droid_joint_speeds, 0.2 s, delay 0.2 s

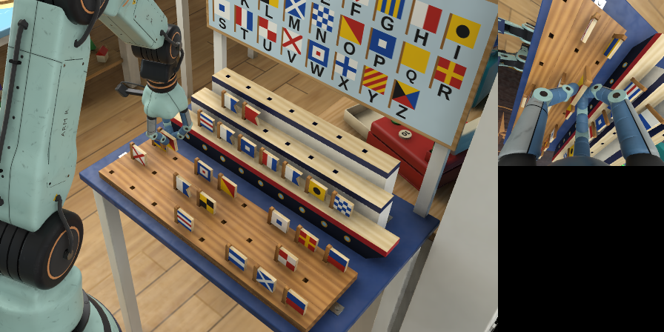R joints -22 12 119 -5 35 25, 376 164 902, 8 5 -100, 100 0 8, 4, tips 0 -12 146, 6 6 143, -6 6 143. Torso joints 214. Base. Camera -236 -592 1733, 55 47 -69, 67 -74 2

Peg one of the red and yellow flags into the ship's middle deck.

[0.39, 0.23, -0.65, 0.12, 0.45, -0.46, 1.00, 0.000, 0.000, 0.000, 0.000, 0.000, 0.000, -0.005, 0.000, 0.005, 0.000, 0.000, 0.000, 0.00]
